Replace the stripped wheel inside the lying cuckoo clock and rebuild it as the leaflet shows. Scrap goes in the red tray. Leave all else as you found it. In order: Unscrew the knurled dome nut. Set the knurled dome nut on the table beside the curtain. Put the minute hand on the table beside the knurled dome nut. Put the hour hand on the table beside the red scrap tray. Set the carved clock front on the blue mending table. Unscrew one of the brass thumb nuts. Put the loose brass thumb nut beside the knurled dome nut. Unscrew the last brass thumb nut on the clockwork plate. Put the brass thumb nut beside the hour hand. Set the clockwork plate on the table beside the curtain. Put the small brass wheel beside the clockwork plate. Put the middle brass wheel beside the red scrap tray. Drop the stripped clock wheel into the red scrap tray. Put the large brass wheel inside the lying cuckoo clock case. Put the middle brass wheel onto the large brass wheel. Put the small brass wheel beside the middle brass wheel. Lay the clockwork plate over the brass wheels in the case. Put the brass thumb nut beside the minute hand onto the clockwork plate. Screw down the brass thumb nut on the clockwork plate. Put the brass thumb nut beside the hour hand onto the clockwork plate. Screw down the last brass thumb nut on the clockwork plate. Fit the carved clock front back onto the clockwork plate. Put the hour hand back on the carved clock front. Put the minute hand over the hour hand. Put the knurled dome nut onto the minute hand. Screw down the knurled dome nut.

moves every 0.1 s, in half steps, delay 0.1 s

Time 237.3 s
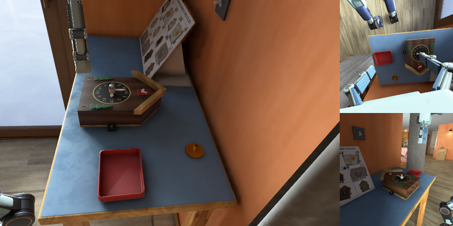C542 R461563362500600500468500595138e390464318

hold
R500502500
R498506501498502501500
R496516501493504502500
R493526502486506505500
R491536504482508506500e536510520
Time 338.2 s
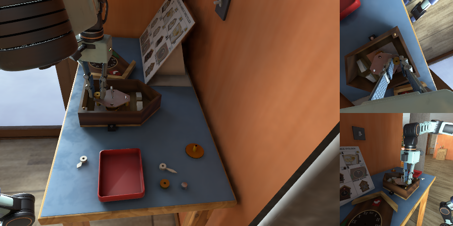C542 R456618402500600500401500485022e462530316

R499498502499390502500
R499498502500390500500e505520497
R499498502500390500500
R499498502499390502500e504520499
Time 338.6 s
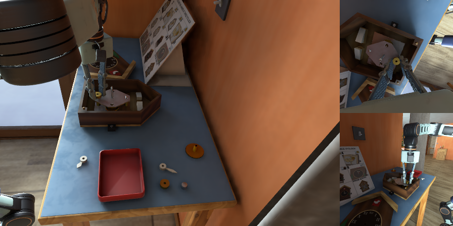C542 R456618402500600500444500417022e463534315

R499498502499390502500
R499498502499388502500e502516499
R499498502499388502500
R500498500499390502500e502516499
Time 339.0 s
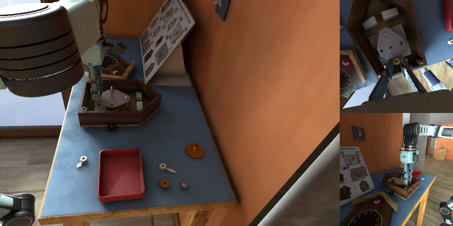C542 R456618402500600500525500403022e464538315

R500498500500390500500
R500498500500390500500e502514499
R500500500499394502500
R500502500499414502500e502514501
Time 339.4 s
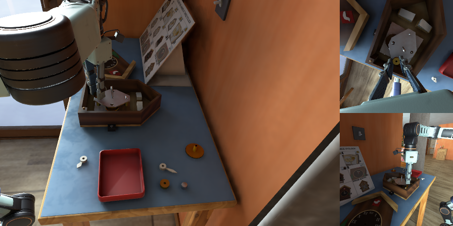C542 R456618402500600500588500452022e464540315

R498500499500436500500
R500498500500466500500
R500494500
hold
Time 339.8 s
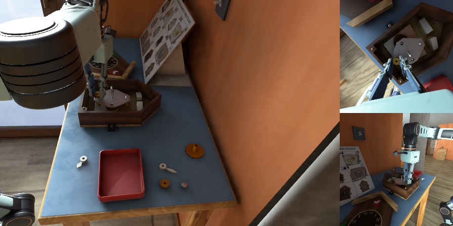C542 R456617402500600500598500480022e464541315

hold
R500500500500500500500
hold
R500496500
R500478500
R500456500
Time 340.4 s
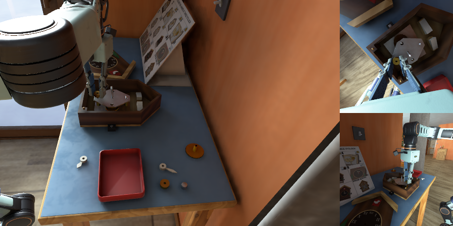C542 R456616402500600500598500480022e464540315

R500438500e495470495
R499428496e495472495
R499438479500504500500
R502456459500508500500
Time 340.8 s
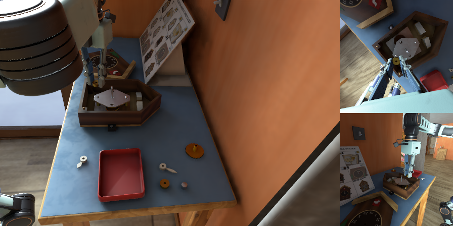C542 R455602401500600500598500479022e463533312

R504476429500510500500
R506490406498510501500e493494407
R507498396498512501500e489504400
R505500394498512501500e482504394
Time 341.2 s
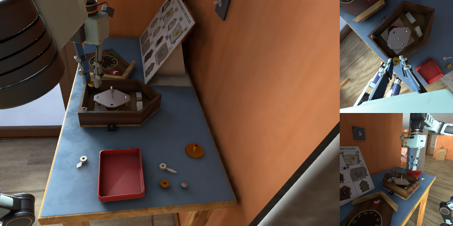C542 R456598385501600501596500472022e461531293

R505500394498510501500e476504396
R506500392498510501500
R506502392498512501500
R505500394499512502500e453510403
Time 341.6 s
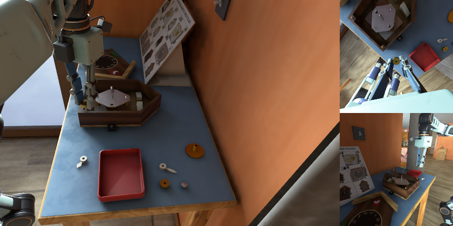C542 R458598361500600500593500464022e453531270

R507500396499512502500e447514403
R506506398498512501500e443512410
R505522410498512499500e447518428
R505544427498512499500
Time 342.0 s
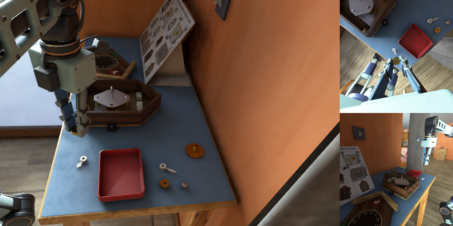C542 R459598341500600501590501456022e444534254

R504572455498512499500
R501590482498510499500e495544486
R501588496498510499500e505550495
R500574500500508500500
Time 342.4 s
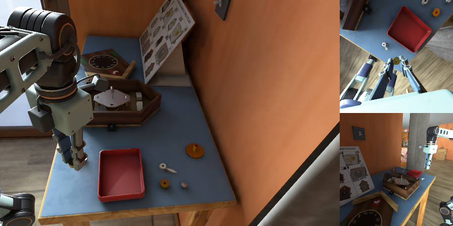C542 R459615330500600500585500448022e438545245

R500552500
R498532499501502498500
R498524499
R500520500500502500500
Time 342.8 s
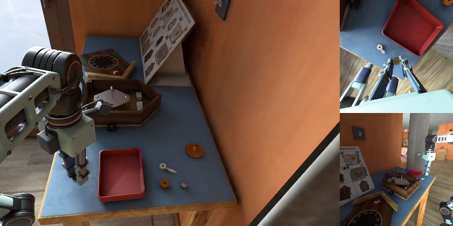C542 R459626330500600500584500445022e438548245

R502520501
R502518501e501516498
R498512499
hold
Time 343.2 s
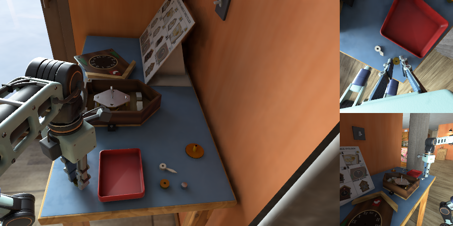C542 R459630330500600500583500445022e438551245

hold
R500504500500500500514
R500504500500500500512
hold
